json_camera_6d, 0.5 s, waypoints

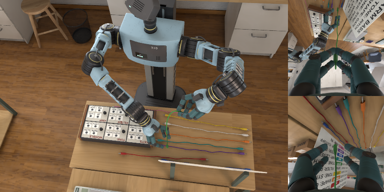R 90 217 1289, 59 70 42, 61 -72 34, 40, tips 19 -28 131, 19 28 131, -19 28 131, -19 -28 131. L 150 61 1001, -61 45 65, 13 87 -48, 0, tips 19 3 131, 19 -6 132, -19 -10 130, -19 8 130. Base. Camera 1383, -8 -48 -87
{"right": {"position": [0.090, 0.217, 1.289], "rotation": [-0.535, -0.055, 0.843, 0.610, -0.716, 0.340], "gripper": 0.040, "thumb": [0.019, -0.028, 0.131], "index": [0.019, 0.028, 0.131], "middle": [-0.019, 0.028, 0.131], "ring": [-0.019, -0.028, 0.131]}, "left": {"position": [0.150, 0.061, 1.001], "rotation": [0.783, 0.211, 0.585, 0.127, 0.866, -0.483], "gripper": 0.000, "thumb": [0.019, 0.003, 0.131], "index": [0.019, -0.006, 0.132], "middle": [-0.019, -0.010, 0.130], "ring": [-0.019, 0.008, 0.130]}, "base": [0.000, 0.000, 0.000]}

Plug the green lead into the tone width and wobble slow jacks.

{"right": {"position": [0.118, 0.235, 1.269], "rotation": [-0.534, -0.055, 0.844, 0.611, -0.715, 0.340], "gripper": 0.001, "thumb": [0.019, -0.008, 0.126], "index": [0.019, -0.001, 0.122], "middle": [-0.019, -0.001, 0.122], "ring": [-0.019, 0.001, 0.122]}, "left": {"position": [0.151, 0.062, 1.001], "rotation": [0.782, 0.211, 0.586, 0.127, 0.867, -0.482], "gripper": 0.000, "thumb": [0.019, -0.006, 0.127], "index": [0.019, 0.009, 0.125], "middle": [-0.019, 0.000, 0.126], "ring": [-0.019, -0.002, 0.125]}, "base": [0.000, 0.000, 0.000]}
